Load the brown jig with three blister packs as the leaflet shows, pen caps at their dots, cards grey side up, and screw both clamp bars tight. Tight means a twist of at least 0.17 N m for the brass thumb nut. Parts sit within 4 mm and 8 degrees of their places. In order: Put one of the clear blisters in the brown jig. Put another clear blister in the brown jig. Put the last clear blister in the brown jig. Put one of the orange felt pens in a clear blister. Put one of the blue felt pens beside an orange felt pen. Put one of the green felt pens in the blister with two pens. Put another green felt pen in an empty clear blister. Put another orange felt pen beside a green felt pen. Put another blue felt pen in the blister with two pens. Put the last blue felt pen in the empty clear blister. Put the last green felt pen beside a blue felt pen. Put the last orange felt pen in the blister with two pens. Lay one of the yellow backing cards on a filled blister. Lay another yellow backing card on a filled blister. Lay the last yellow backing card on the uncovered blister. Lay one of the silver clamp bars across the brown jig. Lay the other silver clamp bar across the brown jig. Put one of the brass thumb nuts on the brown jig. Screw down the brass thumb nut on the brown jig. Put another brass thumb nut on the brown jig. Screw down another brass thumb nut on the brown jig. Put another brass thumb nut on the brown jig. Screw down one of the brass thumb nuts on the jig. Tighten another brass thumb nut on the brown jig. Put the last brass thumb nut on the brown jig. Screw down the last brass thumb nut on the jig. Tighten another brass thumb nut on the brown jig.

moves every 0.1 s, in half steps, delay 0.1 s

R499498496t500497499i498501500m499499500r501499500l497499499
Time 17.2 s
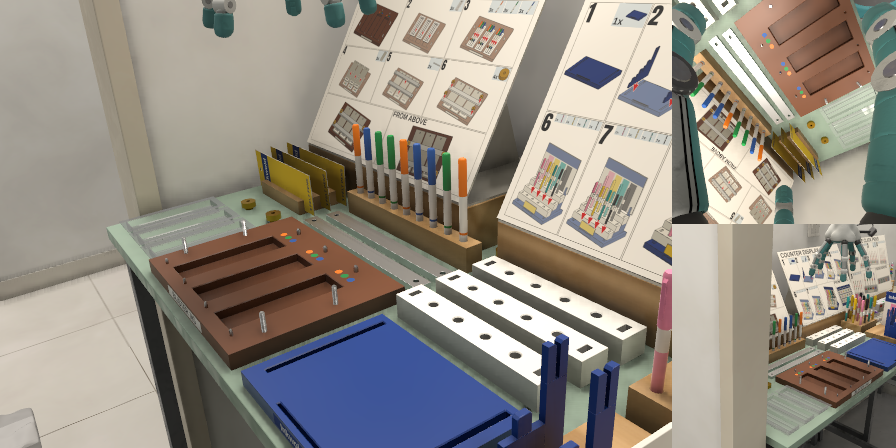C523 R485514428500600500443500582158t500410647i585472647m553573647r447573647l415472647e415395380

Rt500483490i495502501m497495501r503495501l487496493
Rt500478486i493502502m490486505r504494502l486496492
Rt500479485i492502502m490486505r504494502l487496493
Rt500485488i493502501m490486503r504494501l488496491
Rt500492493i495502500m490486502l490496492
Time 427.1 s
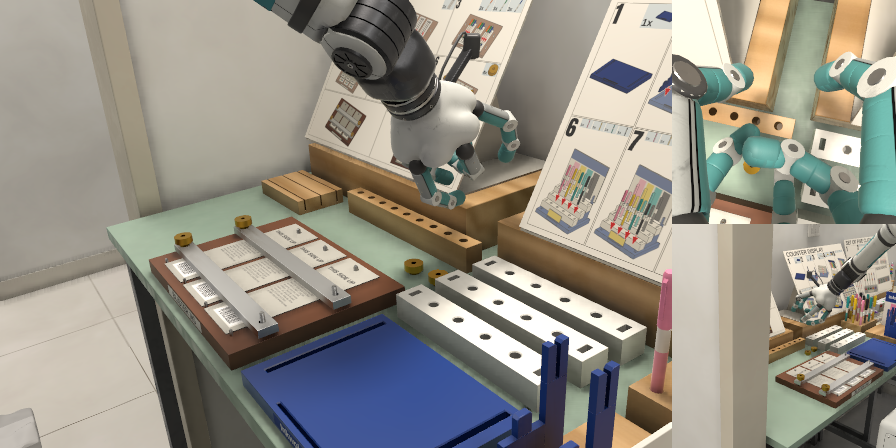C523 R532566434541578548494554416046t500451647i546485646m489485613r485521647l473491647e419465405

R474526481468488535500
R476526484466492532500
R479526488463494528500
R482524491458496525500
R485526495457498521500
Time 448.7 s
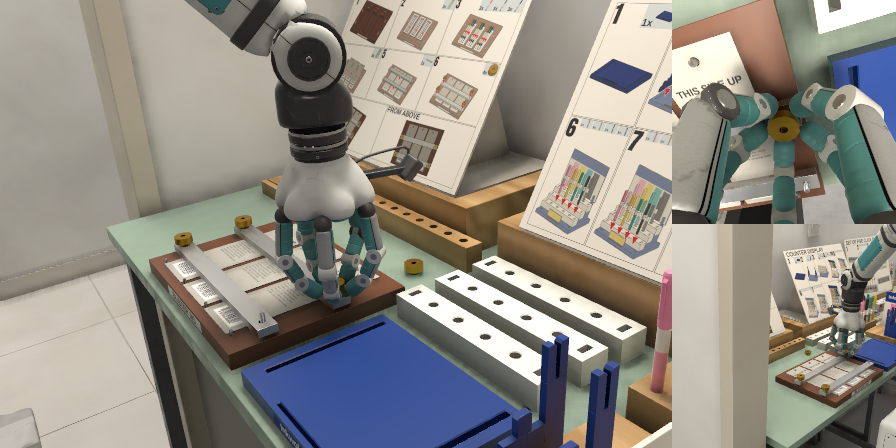C523 R492585411501600500445501416027t500479647i520493647m513517647r488517647l480493647e411459408

R498498498500396500500m500501500
R498498500500396500500
R498498500500396500500t500499500
R498498498500396500500
R498498498500396500500
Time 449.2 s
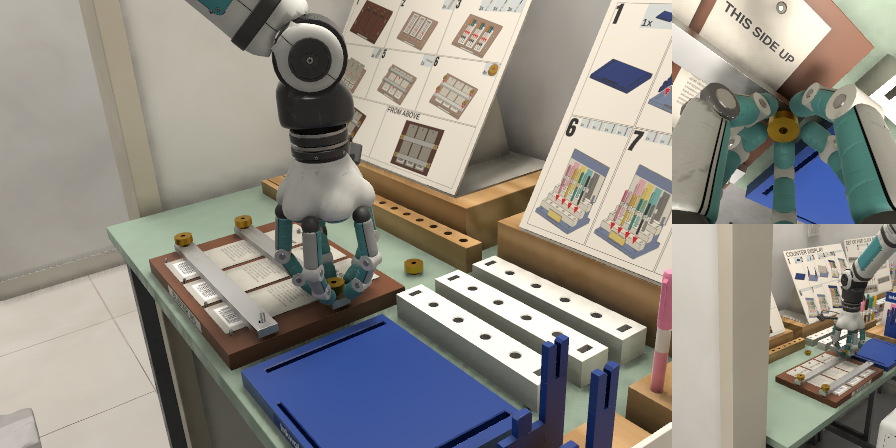C523 R492585411500600501538500408028t500478647i521493647m513518647r487518647l479493647e412459408

R500498498500396500500
R500498500500396500500
R498500500500396500500
R498500500500394500500
R498498498500392502500
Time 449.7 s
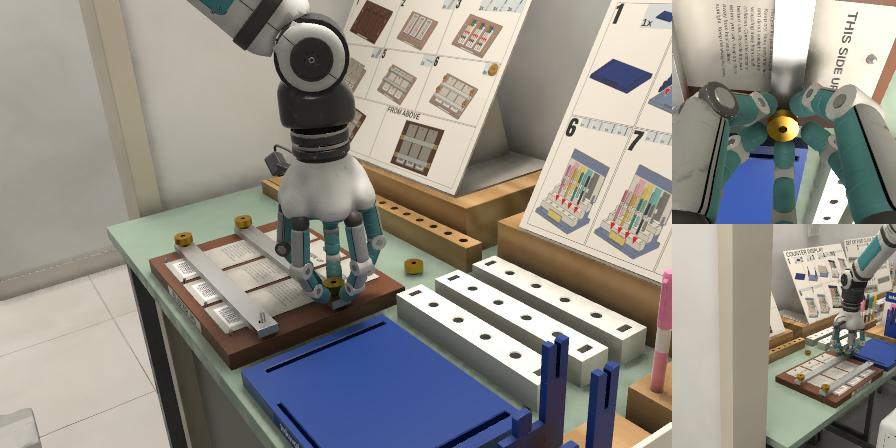C523 R492585411500600501598500479029t500478647i521493647m513518647r487518647l479493647e412460408

R500498498500390502500
R500498498500390500500
R498498500500392500500
R498498500500392500500
R498498500502390500500
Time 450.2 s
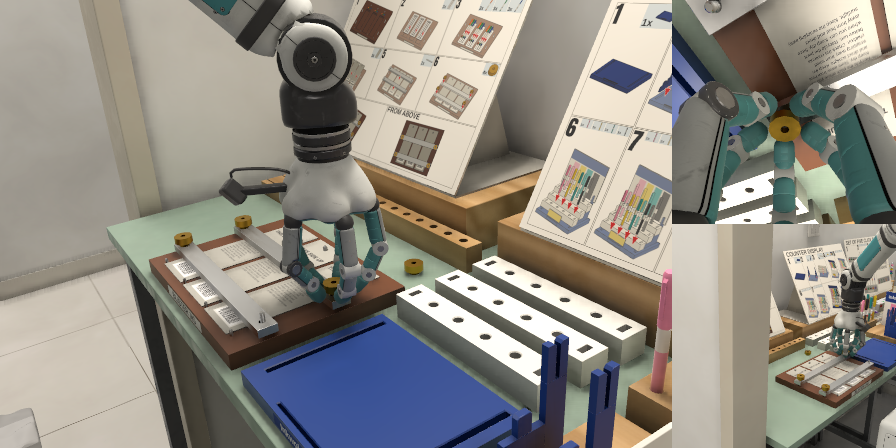C523 R492585411499600500570501572029t500478647i521493647m513518647r487518647l479493647e412460408

R500498500502390500500
R500498498500392500500
R498498498500394500500
R498498500500396500500
R498498500500396498500
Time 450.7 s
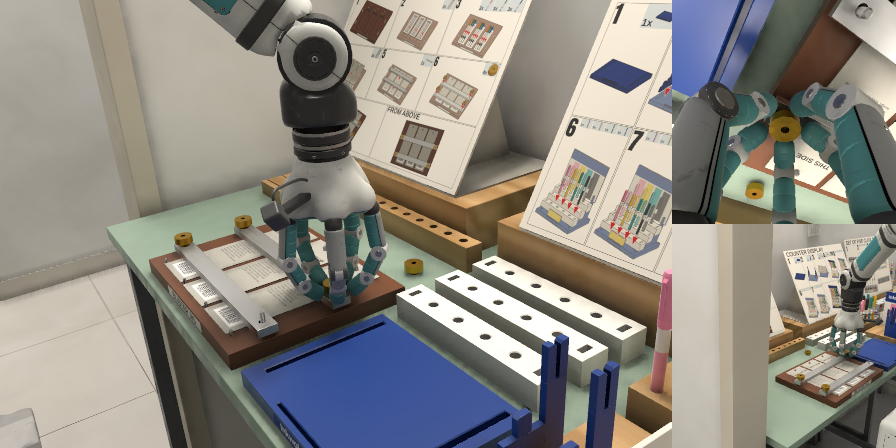C523 R492585411499600499477500597029t500478647i521493647m513518647r487518647l479493647e412460408

R498498498500396498500
R498498498500396500500
R498498498500396500500
R498500498500416500500
R498498498500456500500
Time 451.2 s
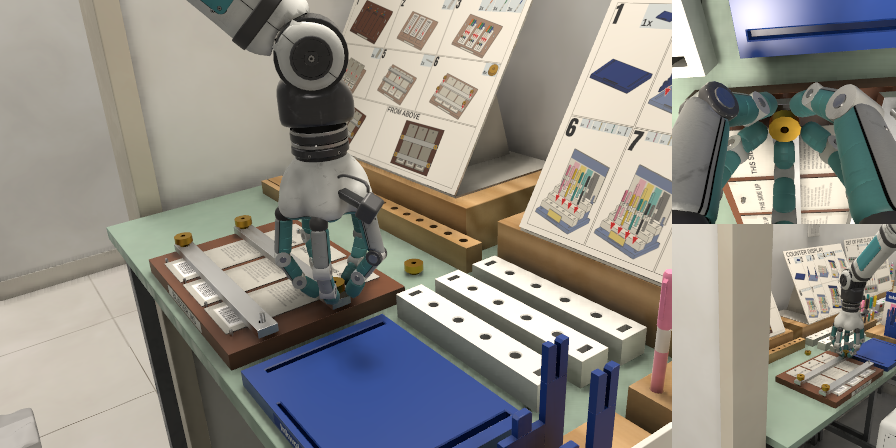C523 R492585411500600499407501536029t500478647i521493647m513518647r487518647l479493647e412459408

R500498500
R500498500
hold
Rt500503500i497502500m498497500r502497500l503501500
Rt500505500i495502500m497496500r503496500l505502500
R498498498500504500500t500505500i495502500m497496500r503496500
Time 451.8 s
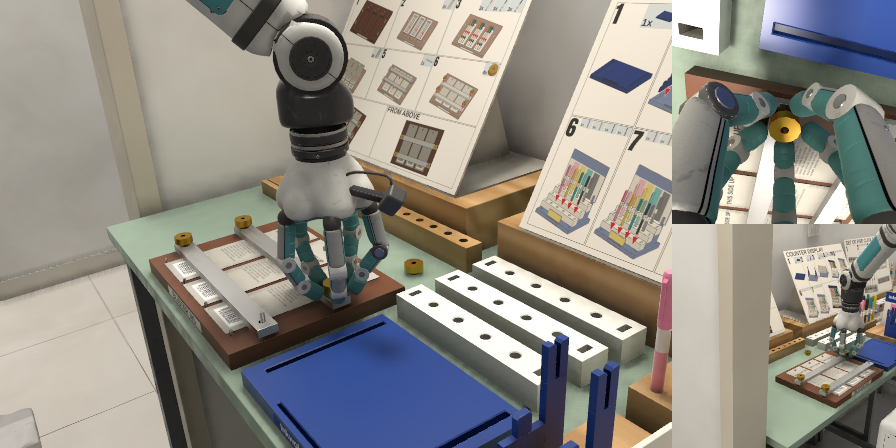C523 R492586411501600499402501517028t500478647i520493647m513518647r487518647l480493647e412459408

R498498498500508500500t500505500i494502500m497495500r503495500l505502500
R498498498500528500500t500502499i497501499m499498499r501498499l502501499
R500500500500564500500t500505497i493503496m496494496r504494496l507502496
R500500500500592500500t500508495i489504493m493491493r507490493l512503493
R498498500500602500500t500509495i487505492m491490492r508488492l513503492
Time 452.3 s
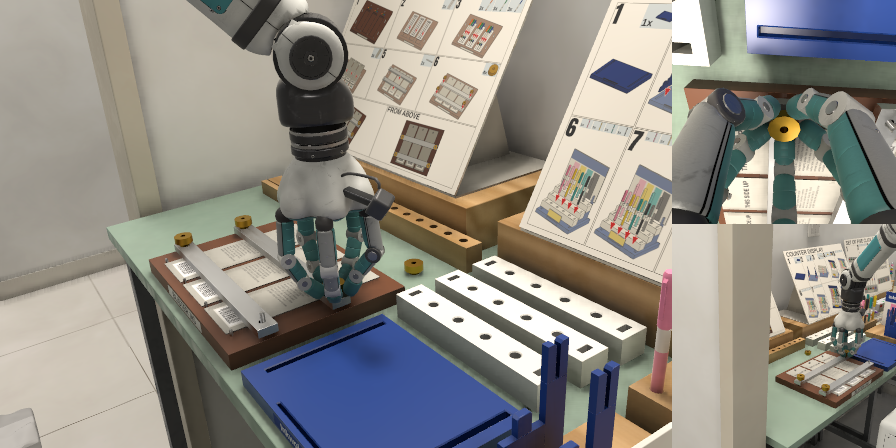C523 R492585411500600499409501541021t500482647i517494648m511515647r489516647l483495647e412459408

R498498498500604500500m492490493l512503493
R500498500500604500500i488506493m492491494r506488493
R500496500500604500500l512502494
R500496500500606498500
R500496500500608498500
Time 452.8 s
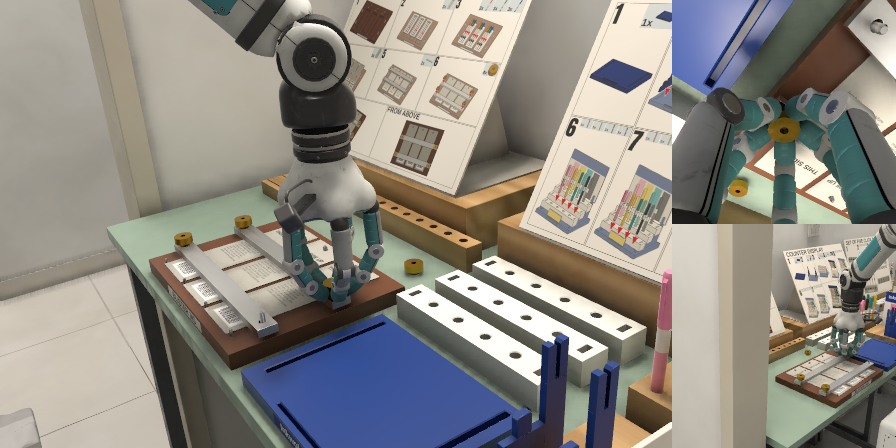C523 R492586411499600499481501598019t500483646i516494647m511514646r490515647l484495646e412460408

R500496500500608500500
R500496500500608500500
R500496500500610500500i489507493
R500496500500610500500
R500496498500608500500
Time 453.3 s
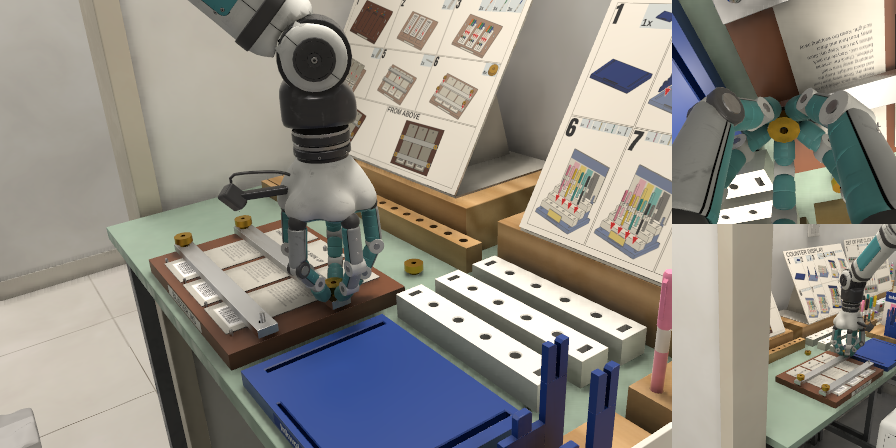C523 R492586411499600500573501569019t500482646i516494647m510514646r490515647l484495646e412460408

R500496498500608498500
R500496498500610498500
R500496500500608500500
R500496498500606500500
R500496498500604500500
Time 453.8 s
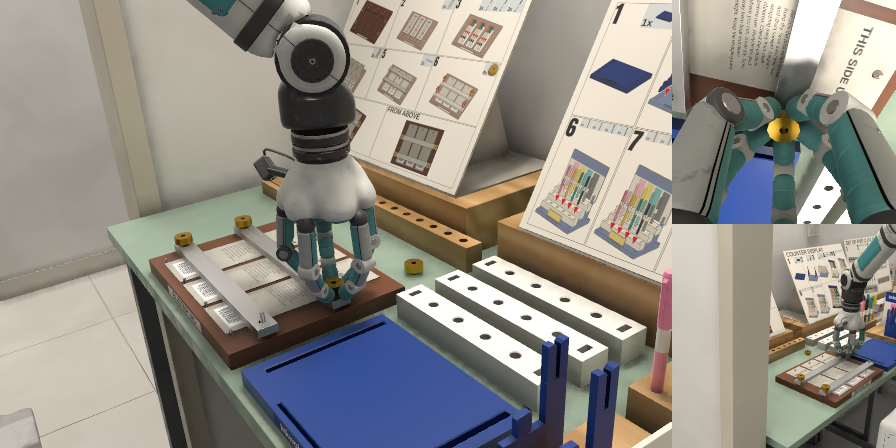C523 R492586411499600500599501485019t500482646i516494647m510514646r489515647l484495647e412460408

R498496498500604498500
R498496498500604498500
R498496498500604500500
R500496498500604500500
R498496500500604500500
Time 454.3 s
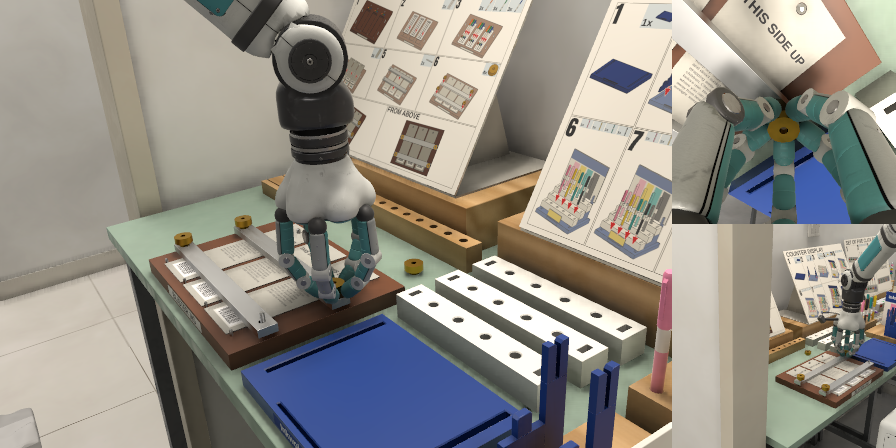C523 R492586411500600501535501406019t500482646i516494647m510514646r489515647l484494647e412459408

R498496500500604500500
R498496498500604500500
R498496498500604498500
R498496500500604498500m494491494l513503492
R498496500500604500500
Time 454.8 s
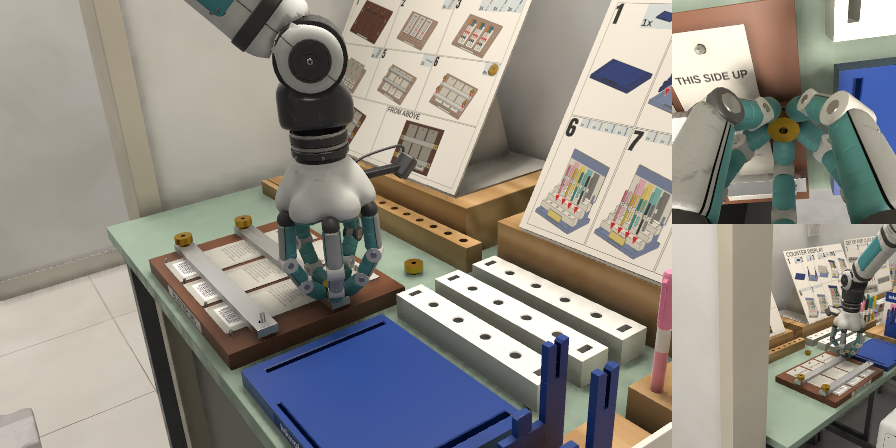C523 R492586411501600500442501418019t500482646i516494647m510514646r489515647l483495647e412459408

R500496500500600500500
R500496500500566500500
R500496500500526500500i489507493r503486493l513503493
hold
hold
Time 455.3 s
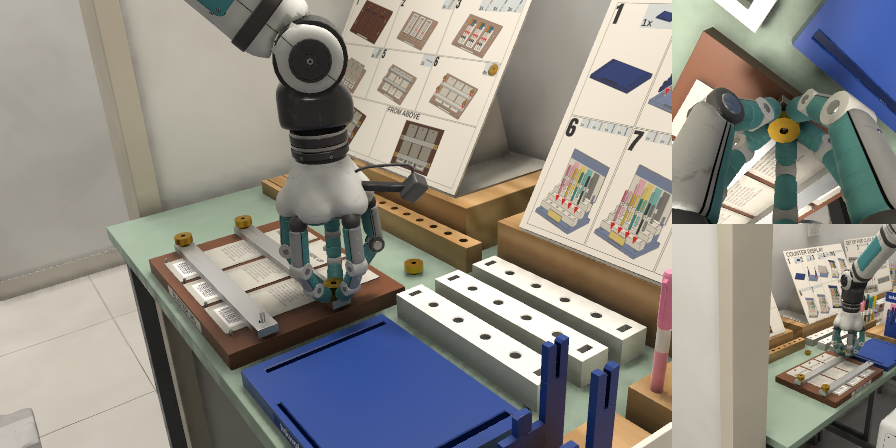C523 R492586411500600500404500473019t500483646i516495647m510514646r491515646l484495646e412459408

hold
R498496500
Rt500507497i491505495m495492496r503490495l510503495
Rt500503498i497502498m498497498r501496498l504501498
R498496500500498500500t500499500i501500500m500501500r500501500l499500500
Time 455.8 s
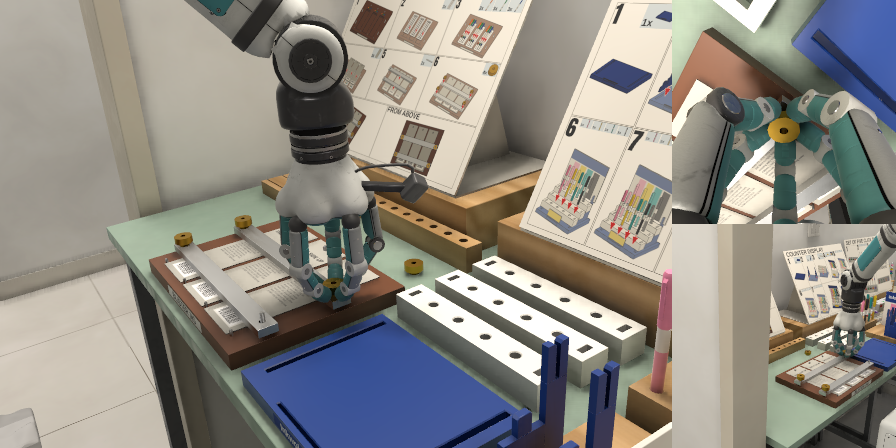C523 R492586411500600500404500473020t500482646i516495646m510515646r490515646l484494646e412459408

R498496500500494500500
R498496500500486500500t500499500m501500500r499500500
R498498498500454500500i500500499m501500500r499500500l499500500
R498498498500420500500t500497499i502499499m502501499r498502499l498499499
R498498498500402500500t500498500l498499500
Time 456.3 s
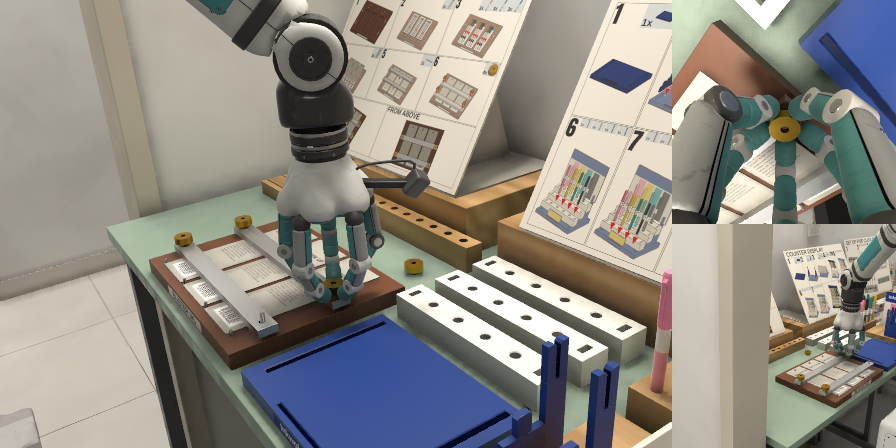C523 R492585411500600500410500457024t500481647i518495647m511517647r489517647l482494647e412459408

R498498498502396500500i502499500m501501499r499501500l498500500
R498498498502396500500m500501500l499500500
R500498498500396500500i501499500m500501500l499500500
R500500500500396500500r499500500
R498500500500396500500m501500500
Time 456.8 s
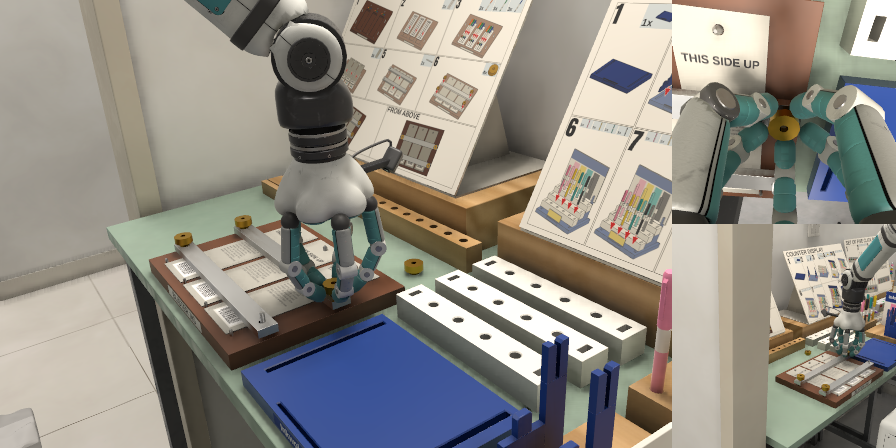C523 R492585411500600500481500402027t500478647i520494646m512518646r488518647l480493646e412459408

R498498498500396500500t500499500
R498498498502396500500
R500498500502396500500
R500498498500396500500
R498498498500396500500
